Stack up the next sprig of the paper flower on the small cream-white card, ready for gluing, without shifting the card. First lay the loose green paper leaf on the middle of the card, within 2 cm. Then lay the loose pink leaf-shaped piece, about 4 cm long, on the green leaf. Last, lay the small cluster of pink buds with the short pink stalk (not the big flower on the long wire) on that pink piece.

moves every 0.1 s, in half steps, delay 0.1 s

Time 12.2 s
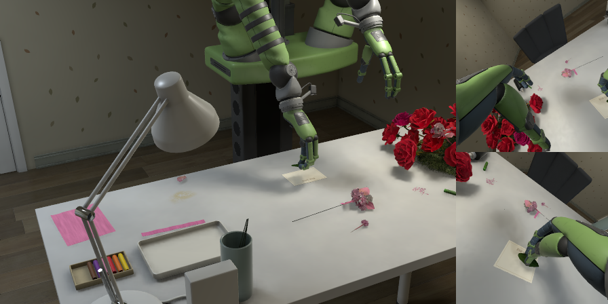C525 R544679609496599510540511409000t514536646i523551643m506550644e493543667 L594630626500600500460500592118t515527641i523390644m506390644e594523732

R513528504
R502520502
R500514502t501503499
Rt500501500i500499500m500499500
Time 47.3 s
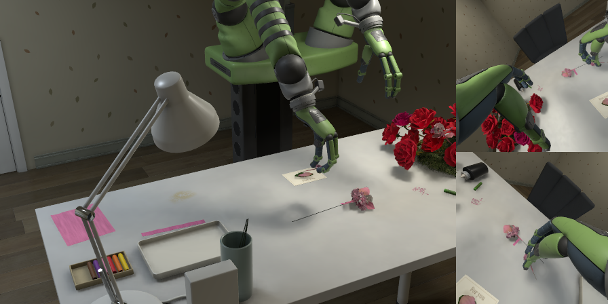C525 R548665580496600505559506419014t515526646i523555644m506555644e504547665 L594630627500600500460500592118t515527641i523390644m506390644e594523732

R456530602502486500500
R466532583502486500500
R477526557500486500500
R487518538500488500500
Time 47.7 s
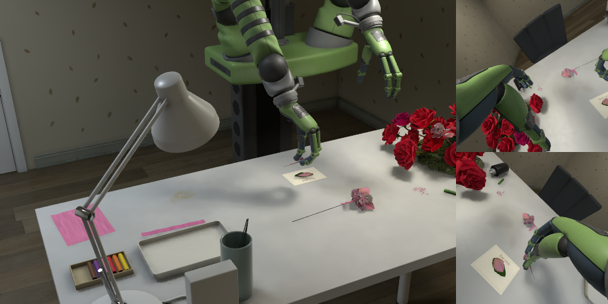C525 R540669598495600505565506425014t515526646i523555643m506555644e491541668 L594630626500600500460500592118t515527641i523390644m506390644e594523732

R493510521
R496504513
hold
hold
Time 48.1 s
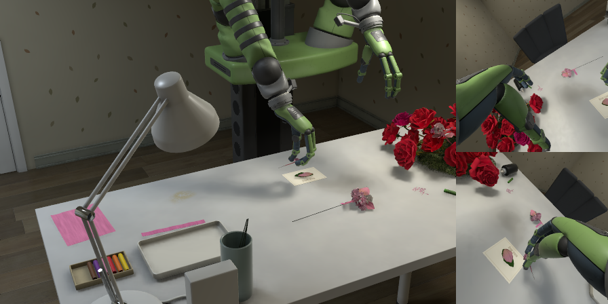C525 R538672603495600504569506428014t515526646i523555643m506555644e486542668 L594630626500600500460500592118t515527641i523390644m506390644e594523732

hold
R511508509500510500500
R524518517500518500500
R538528528500526500500
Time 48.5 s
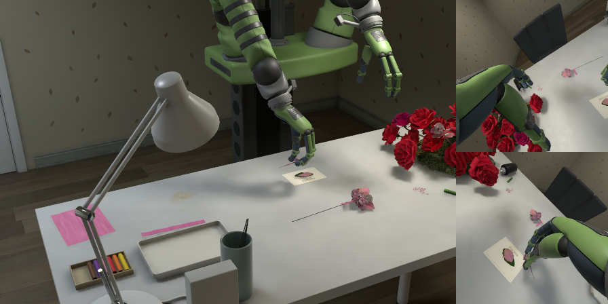C525 R539673604496600505567506426014t515526646i523555643m506555644e486542668 L594630626500600500460500592118t515527641i523390644m506390644e594523732

R540532529500528500500
R538534528500530500500
R533534524500528500500
R522532517500520502500
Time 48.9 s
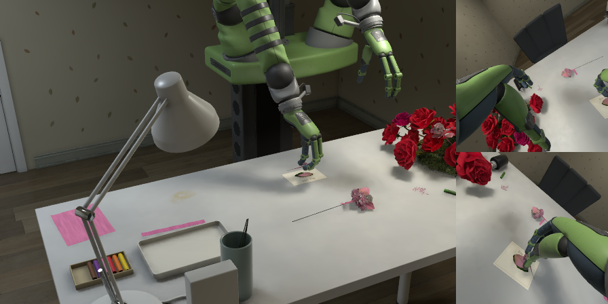C525 R546679608497600506554507416014t515526646i523555643m506555644e498542667 L594630626500600500460500592118t515527641i523390644m506390644e594523732

R511526511
R503520506
R498512502t500501500
R500506502i500499500
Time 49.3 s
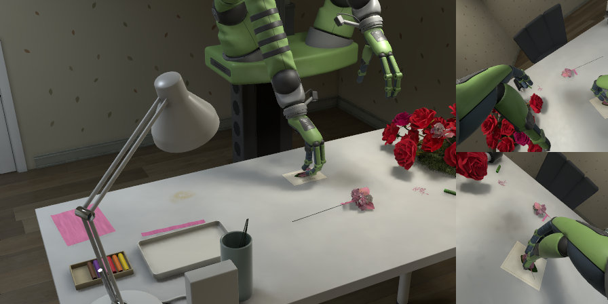C525 R548684610496600506548507413014t515526646i523555643m506555644e505544666 L594630626500600500460500592118t515527641i523390644m506390644e594523732

Rt500499500i500501500m500501500
Rt500498500i500502500m500502500
Rt500497500i500502500m500503500
Rt500497500i500503500m500503500
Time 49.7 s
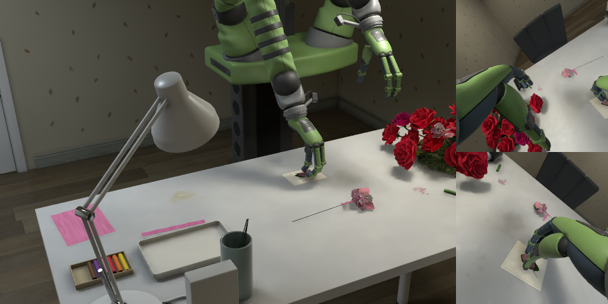C525 R548684610496600506548507413016t515525646i523557644m506556644e505545666 L594630626500600500460500592118t515527641i523390644m506390644e594523732

Rm500504500
R500498502i500502500
hold
hold
R500488502
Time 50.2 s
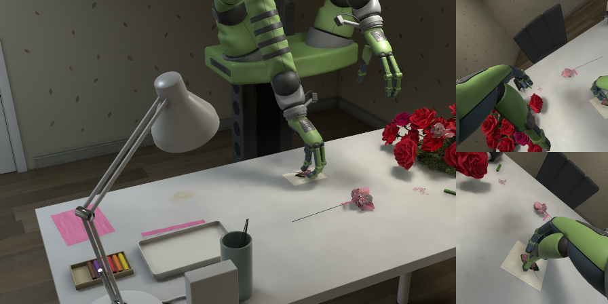C525 R548685610496600506548507413022t515523647i523559644m506560644e505545666 L594630626500600500460500592118t515527641i523390644m506390644e594523732

R500476502t500497500i500503500m500502500
R499460504t500491500i500508500m500508500
R495448509t500488500i500511500m500510500
R490432515
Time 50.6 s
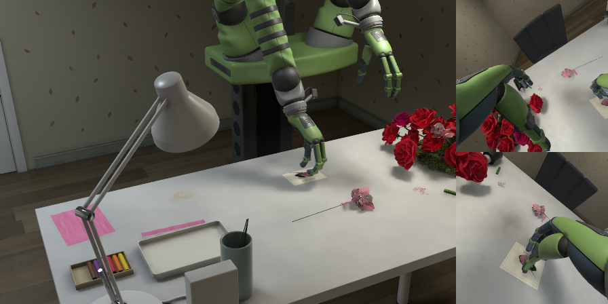C525 R547680610496600506548507413033t515517647i523565644m506565644e505543667 L594630626500600500460500592118t515527641i523390644m506390644e594523732

R485418526
R474408535
R470406546
R464420551500500500500
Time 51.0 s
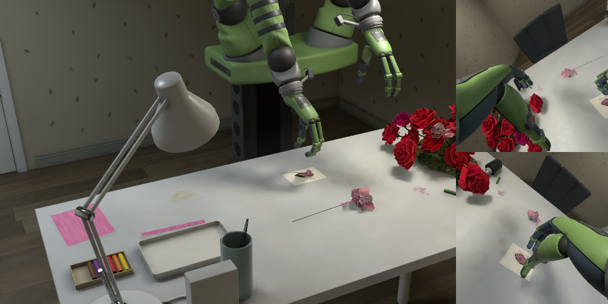C525 R544667614497600506548507413045t515511647i524571644m506571644e503532675 L594630626500600500460500592118t515527641i523390644m506390644e594523732

R466440551
R471468542
R480486531
R488496518
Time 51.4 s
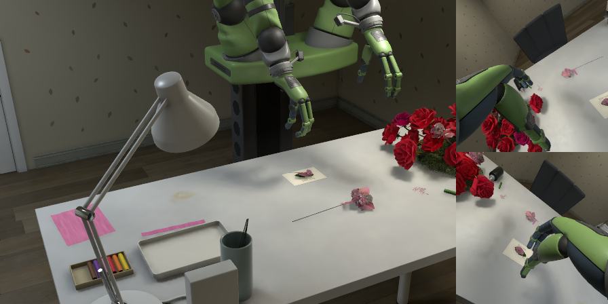C525 R539657622497600506548506413045t515510647i524571644m506571644e497522686 L594630627500600500460500592118t515527641i523390644m506390644e594523732

R493498511
hold
hold
hold
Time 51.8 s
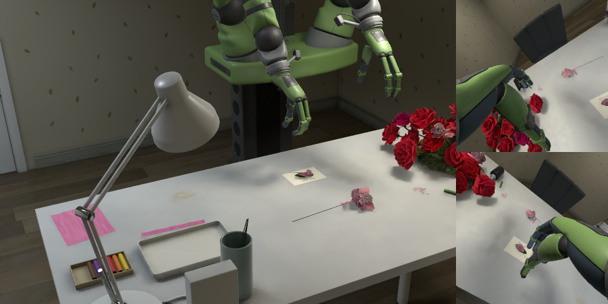C525 R537657624497600506548507413045t515510647i524571644m506571644e495521687 L594630626500600500460500592118t515527641i523390644m506390644e594523732

hold
hold
hold
hold
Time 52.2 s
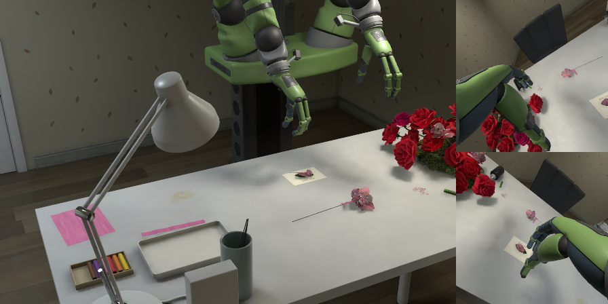C525 R537657624497600506548507413045t515510647i524571644m506571644e495521687 L594630626500600500460500592118t515527641i523390644m506390644e594523732

hold
hold
hold
hold
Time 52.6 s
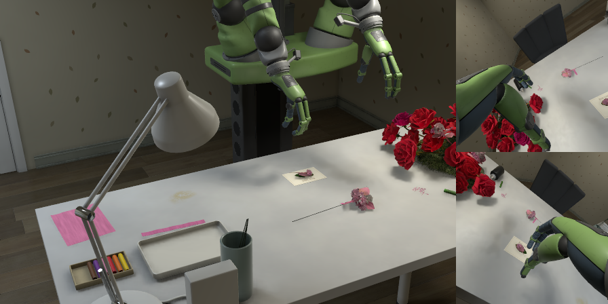C525 R537657624497600506548507413045t515510647i524571644m506571644e495521687 L594630626500600500460500592118t515527641i523390644m506390644e594523732

done
